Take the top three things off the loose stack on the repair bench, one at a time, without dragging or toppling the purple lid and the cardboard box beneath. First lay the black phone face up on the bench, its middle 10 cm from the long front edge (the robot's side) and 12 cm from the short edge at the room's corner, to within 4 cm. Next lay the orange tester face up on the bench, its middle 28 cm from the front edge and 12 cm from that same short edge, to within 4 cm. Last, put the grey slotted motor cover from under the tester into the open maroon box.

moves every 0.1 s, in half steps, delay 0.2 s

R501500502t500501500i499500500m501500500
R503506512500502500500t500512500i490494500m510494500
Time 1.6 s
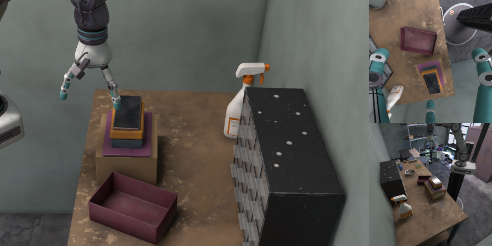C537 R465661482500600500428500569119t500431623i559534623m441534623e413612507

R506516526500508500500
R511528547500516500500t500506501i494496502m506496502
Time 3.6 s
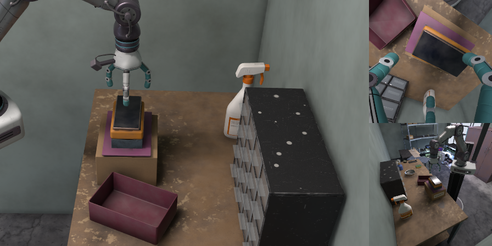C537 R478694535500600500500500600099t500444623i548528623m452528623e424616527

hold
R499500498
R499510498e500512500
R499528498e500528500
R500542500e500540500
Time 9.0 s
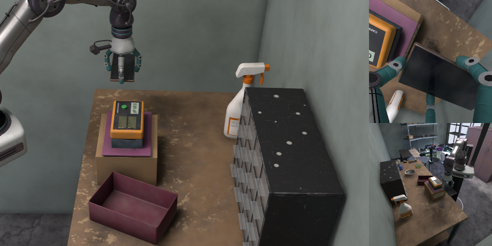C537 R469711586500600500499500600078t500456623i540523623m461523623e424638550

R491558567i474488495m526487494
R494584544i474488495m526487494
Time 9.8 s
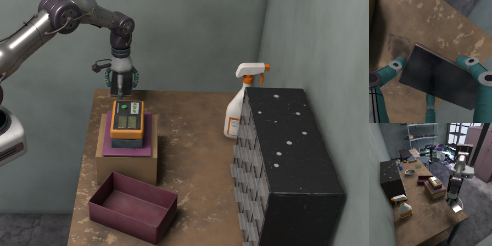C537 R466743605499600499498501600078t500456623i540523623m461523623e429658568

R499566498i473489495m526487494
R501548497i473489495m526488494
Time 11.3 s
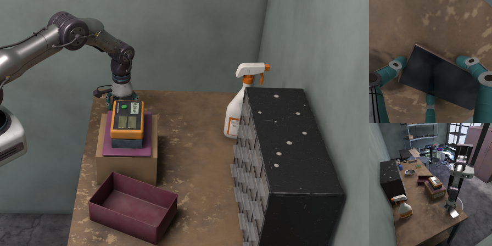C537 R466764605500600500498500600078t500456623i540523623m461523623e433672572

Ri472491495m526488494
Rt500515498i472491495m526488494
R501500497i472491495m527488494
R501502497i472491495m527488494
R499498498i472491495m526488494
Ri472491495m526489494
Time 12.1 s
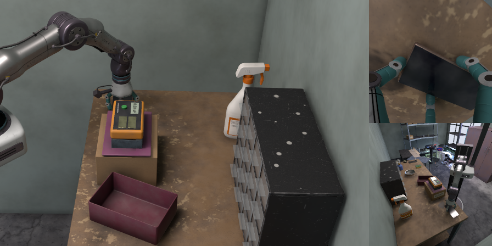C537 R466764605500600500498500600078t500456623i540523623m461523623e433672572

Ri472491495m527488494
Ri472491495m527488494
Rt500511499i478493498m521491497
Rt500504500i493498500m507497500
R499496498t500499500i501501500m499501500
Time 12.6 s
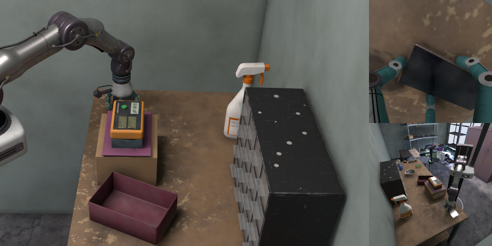C537 R466764605500600500498500600078t500456623i540523623m461523623e433672571

R499494498t500497500i503502500m497501500
R499492498t500495500i504502500m496502500
R500478496t500483500i514508500m486508500
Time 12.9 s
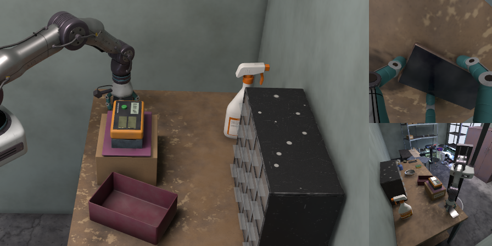C537 R466764605500600500498500600080t500455623i542524623m460523623e433672571

R500458496t500480501i517510500m482511500
R501432497t500485500i513508499
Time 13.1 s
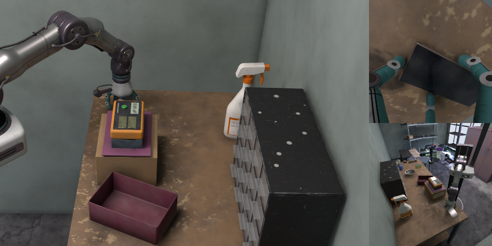C537 R466763605500600500498500600084t500452623i543525623m458524623e433672571

R499412498t500492499m493504499
R498400496
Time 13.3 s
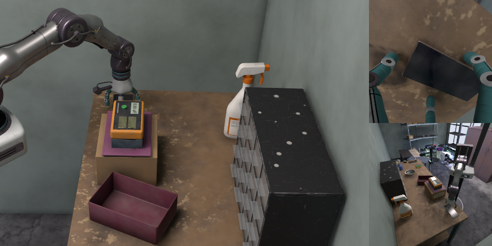C537 R466759605500600500498500600109t500439624i554531624m447530624e433669571

R500396494
R502394488
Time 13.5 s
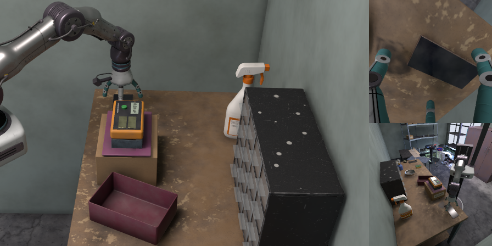C537 R466750605500600500498500600119t500433624i559534623m440535623e431663569

R504396479
R505402465
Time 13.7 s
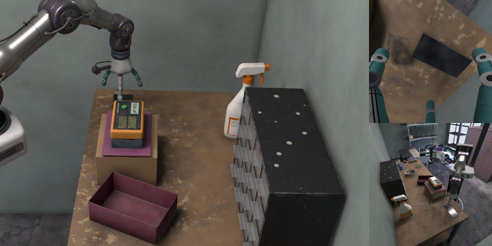C537 R466739604500600500498500600119t500432623i560534623m440534623e429657567

R507410449500500500500
R509426429
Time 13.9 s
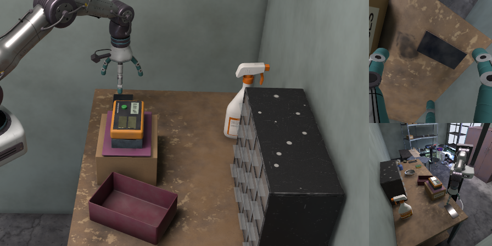C537 R466727603500600500498500600119t500431623i560534623m440534623e427651564

R510448411
R513472401
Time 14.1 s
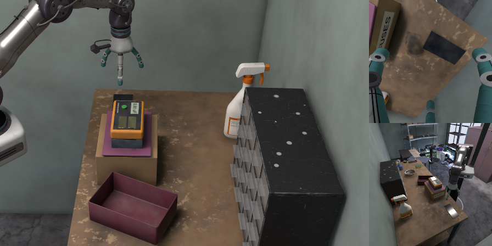C537 R467717598500600500498500600119t500431623i560534623m440534623e426645560

R514490394
R515498392
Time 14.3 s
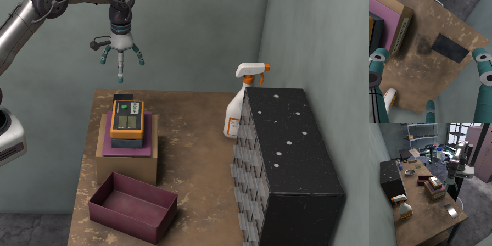C537 R468711589500600500498500600119t500431623i560534623m440534623e424640554

R516500393
R516502393
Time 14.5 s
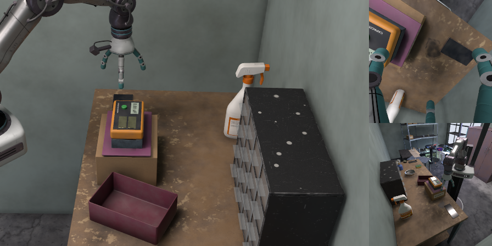C537 R470710578500600500498500600119t500431623i560534623m440534623e424636547

R516502393
R514502394500500500500
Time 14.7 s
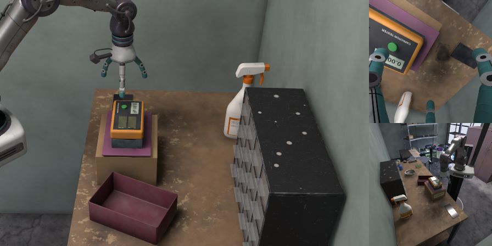C537 R472710564500600500498500600119t500431623i560534623m440534623e423632539

R514504399
R512502410
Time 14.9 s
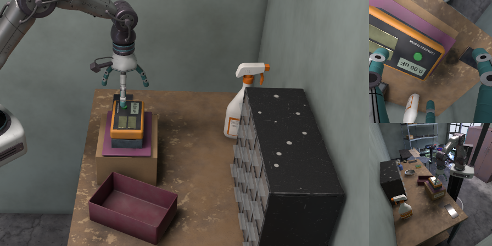C537 R474710555500600500498500600119t500431623i560534623m440534623e423631536

R512502425
R510502446
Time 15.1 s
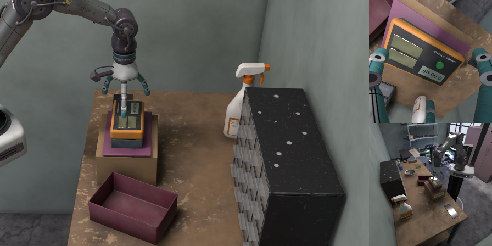C537 R475710545500600500498500600119t500431623i560534623m440534623e423630531

R506502463
R503500481
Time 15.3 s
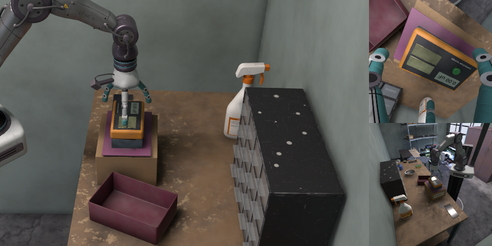C537 R477710535500600500498500600119t500431623i560534623m440534623e424630527

hold
hold
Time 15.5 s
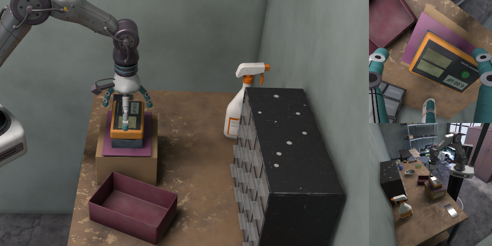C537 R477711532500600500498500600119t500431623i560534623m440534623e424630526

hold
hold
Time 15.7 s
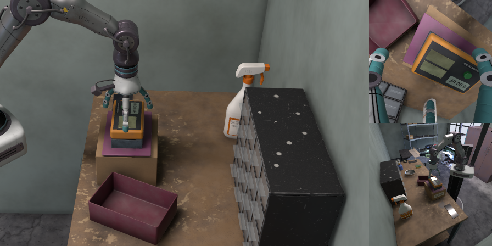C537 R477711531500600500498500600119t500431623i560534623m440534623e424630525

hold
R498500501
hold
R500500500
hold
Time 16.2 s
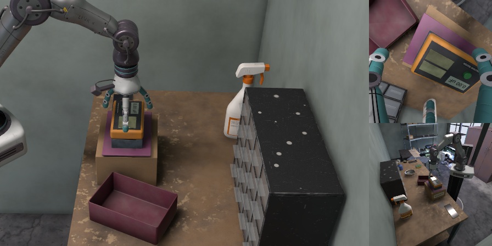C537 R477711532500600500498500600119t500431623i560534623m440534623e424630526

hold
R500516500
R500532500
R500544500
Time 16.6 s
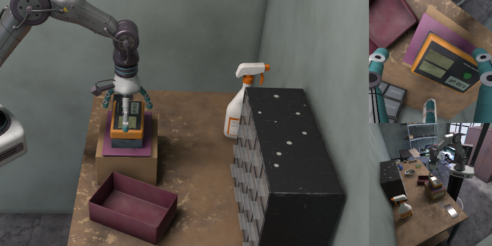C537 R477711532500600500498500600119t500431623i560534623m440534623e424630526

R500546500
R500538500
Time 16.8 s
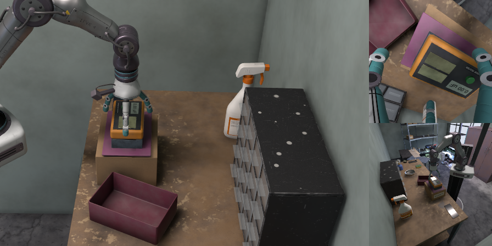C537 R477717532500600500498500600119t500431623i560534623m440534623e427632526

R500526500
hold
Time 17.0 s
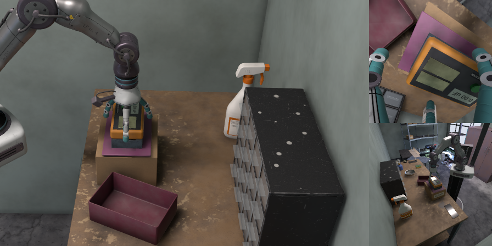C537 R477720532500600500498500600119t500431623i560534623m440534623e428633526

hold
hold
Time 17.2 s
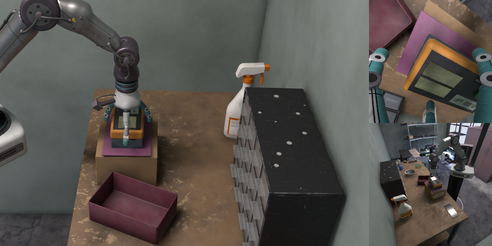C537 R477723532500600500498500600119t500431623i560534623m440534623e429634526

R499500498
Rt500505500i495497500m505497500
Rt500506500
Ri495497500m505497500
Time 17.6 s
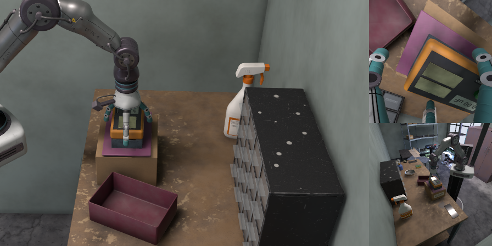C537 R477723532500600500498500600119t500432623i559534623m440534623e429634526

Rt500504500i495497500m504498500
Rt500503500i495497500m504497500
Ri495497500m504498500
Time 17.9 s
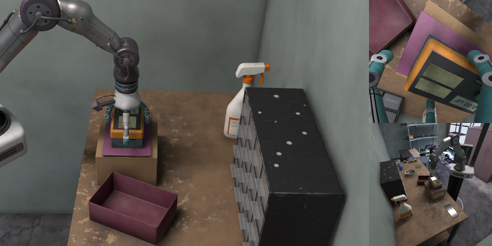C537 R477723532500600500498500600112t500437623i554531623m446531623e429634526

Rt500503500i495497500m504498500
Rt500503500i499500500m500500501
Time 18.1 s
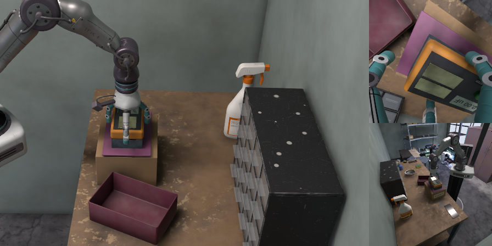C537 R477723532500600500498500600106t500440623i551529623m449530623e429634526

Rt500503500m499500500
Rt500503500
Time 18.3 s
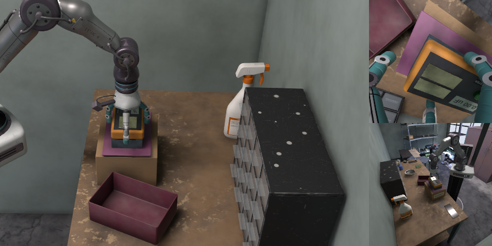C537 R477723532500600500498500600103t500442623i550529623m449530623e429634526

Rt500503500
Rt500503500
Rt500503500
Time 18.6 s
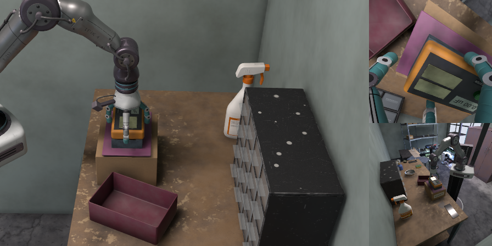C537 R477723532500600500498500600103t500444623i550529623m448530623e429634526

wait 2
Rt500499500i496497501m504498501
Rt500509501i483490501m517490502
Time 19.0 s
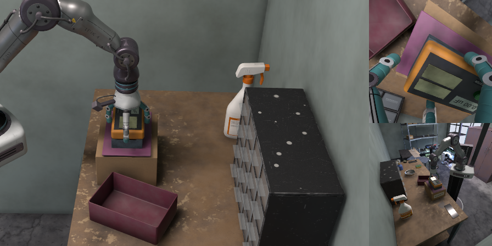C537 R477723532500600500498500600101t500447623i550529623m448530623e429634526

Rt500520499i469482498m531482499
Rt500528497i459477492m541476494
hold
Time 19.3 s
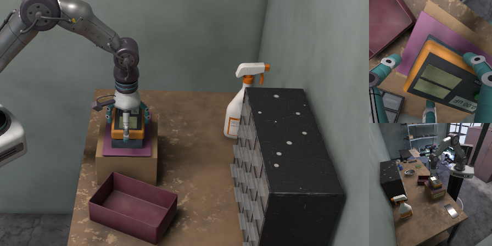C537 R477723532500600500498500600095t500451624i548528623m450529623e429634526

Rt500511498
Rt500508499i460477492m541476494
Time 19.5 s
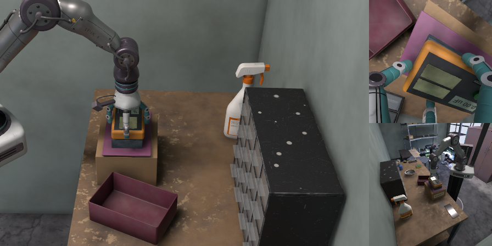C537 R477723532500600500498500600083t500467622i547527623m450529623e429634526

hold
hold
R500482506t500508498
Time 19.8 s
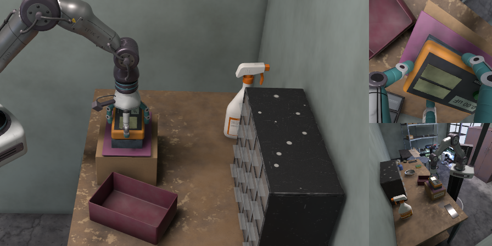C537 R477723532500600500498500600083t500467623i547527623m450529623e429634526

R503464518500502500500
R512462549501510497500i460478492m541477494
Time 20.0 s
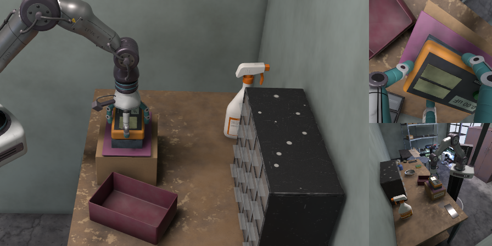C537 R477722532500600500498500600083t500467623i547527623m450529623e429634526

R516472580502518495500i460478492
R520484600502526495500i460478492m541477494
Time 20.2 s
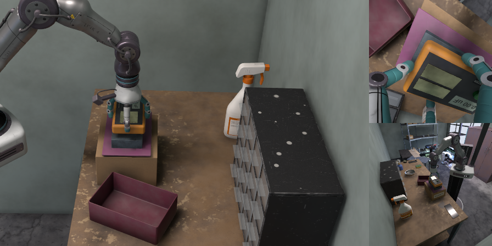C537 R478718535500600500499500600083t500467623i547527623m450529623e428633527

R523494607504532494500i460478492m541477494
R523498607506534493500i460478492m541478494
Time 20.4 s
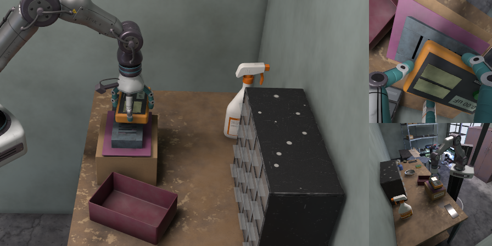C537 R480716544502600501507499600083t500467623i547527623m450529623e428633530

R523498605508536492500i460478492m541478494
R521498602508536492500i460478492m541478494
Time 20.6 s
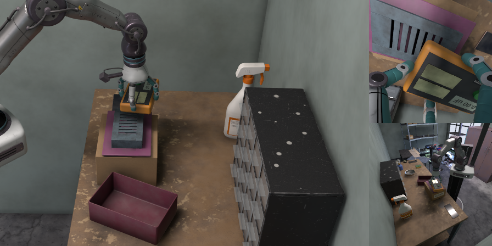C537 R483716556504600501520498598083t500467623i547527623m450529623e429636536

R520498600508536494500i460478492m541478494
R520502598510536494500i459478492m541478494
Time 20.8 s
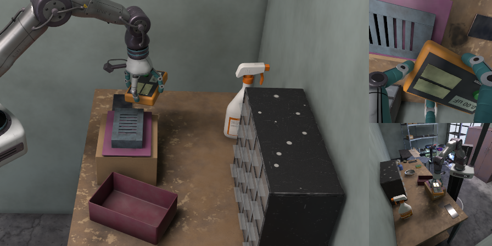C537 R485716567507600503532495594083t500467623i547527623m450529623e431639541

R521512595510536494500i459478492m541478494
R522532588511536495500i459478492m541478494
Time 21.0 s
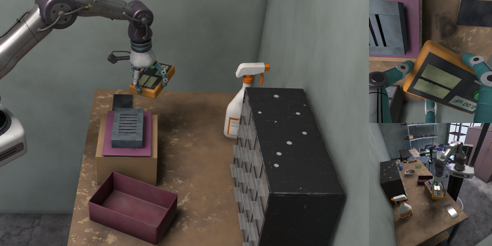C537 R487716578509600505545492589083t500467623i547527623m450529623e433643547

R523556579511536495500i459478492m541478494
R521578565513536495500i459479492m541478494
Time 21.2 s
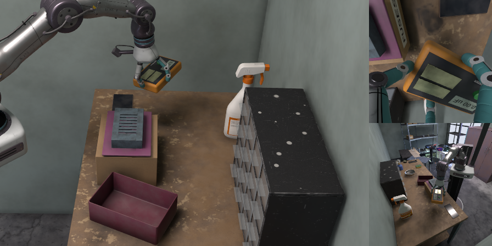C537 R490718588511599507556488582083t500467623i547527623m450529623e435648552

R518592549513534495500i459479492m541478494
R516600532511528495500i459479492m541478494
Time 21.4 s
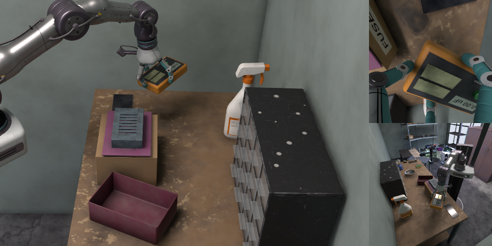C537 R492725596513599509566485573083t500467623i547527623m450529623e437656557

R513602521507522497500i459479492m542478494
R512594512506512498500i459479492m542479494
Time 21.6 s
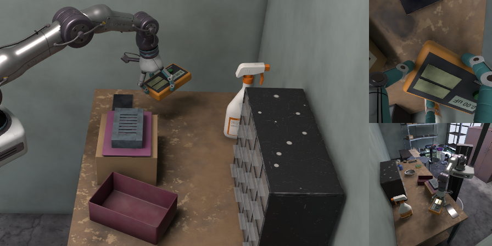C537 R494736600515598511574481564083t500467623i547527623m450529623e439664560

R510580509i459479492m542479494
R507558506i459479492m542479494
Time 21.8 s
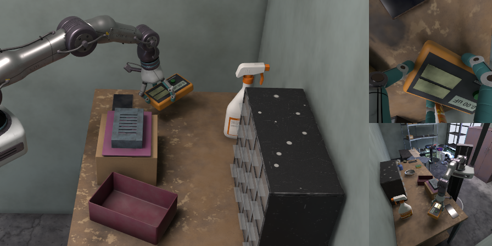C537 R495747602516598512579480558083t500467623i547527623m450529623e441671562

R505540502i459479492m542479494
R504526498i459479492m542479494
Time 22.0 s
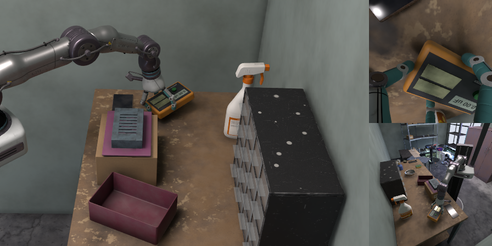C537 R496755603517598512579480558083t500467623i547527623m450529623e442679564

R502520499i459480492m542479494
R502518499i459479492m542479494
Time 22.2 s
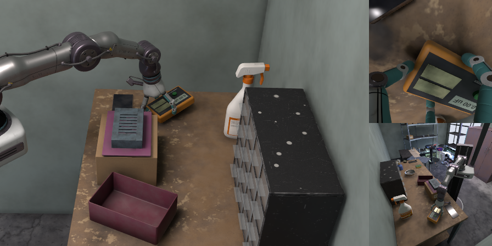C537 R497759604517598512579479558083t500468623i547527623m450529623e443685564

R502518499i459479492m542479494
R501512497i459480492m542479494
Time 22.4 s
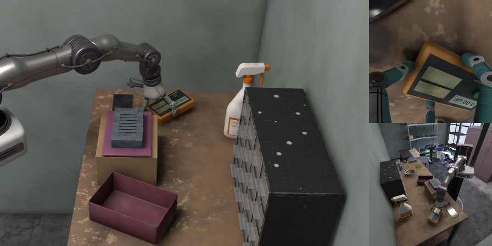C537 R497761604517598512579479558083t500468623i547527623m450529623e443686564

Ri459480492m542479494
Ri459480492m542479494
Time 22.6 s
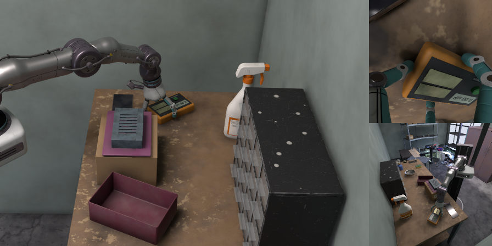C537 R497762604517598512579479558083t500467623i547527623m450529623e443689564

Ri459480492m542479494
R501506497t500506499i468484497m533484498
R501504497t500502500i489495501m511495502
R501500497t500499500i501500500m499501500
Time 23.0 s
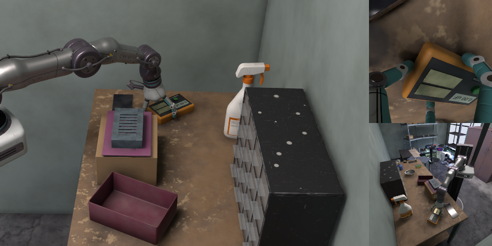C537 R497762604517598512579479558083t500467622i547527623m450529623e443689564

R501498497t500497500i503501500m497501500
R501496497t500495500i504502500m496502500
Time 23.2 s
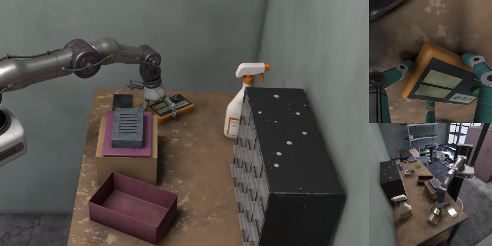C537 R497762604517598512579479558084t500467622i548527623m450529623e443689564

R501494497t500473500i511506500m492505500
R499490498t500469501i510506500
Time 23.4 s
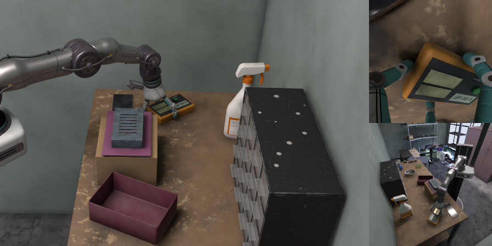C537 R497762604517598512579479558088t500465623i549529623m448530623e443689564

R495476498t500476501i506504500
R490458498t500488499
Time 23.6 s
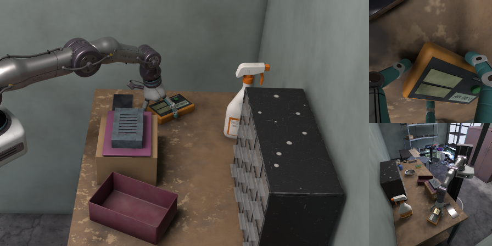C537 R497762604517598512579479558099t500458623i553531623m445532623e443688564

R486434497500498500500t500495499
R482414494498494501500m501500500
